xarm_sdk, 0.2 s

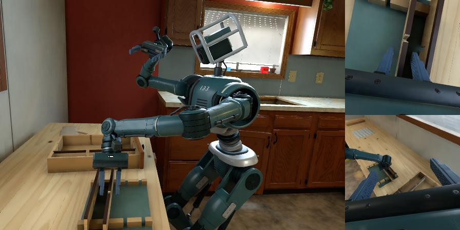R 366 -99 1260, 70 63 -33, 71 -66 24, 110. L 543 298 829, 9 51 -85, 99 -17 0, 36. Base. Camera 612 1033 1250, -33 -92 -22, -94 32 6
right.set_servo_cartesian([365.6, -98.7, 1259.6, 143.7, -65.7, 80.9])
right.set_gripper_position(850)
left.set_servo_cartesian([543.0, 298.3, 828.9, 179.8, -31.5, 80.5])
left.set_gripper_position(281)
base.move(0.0, 0.0, 0.0)

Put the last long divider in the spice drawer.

right.set_servo_cartesian([365.8, -98.5, 1259.5, 143.7, -65.7, 80.9])
left.set_servo_cartesian([543.0, 298.4, 829.1, 179.8, -31.6, 80.3])
left.set_gripper_position(2)
base.move(-0.1, 0.0, 0.0)
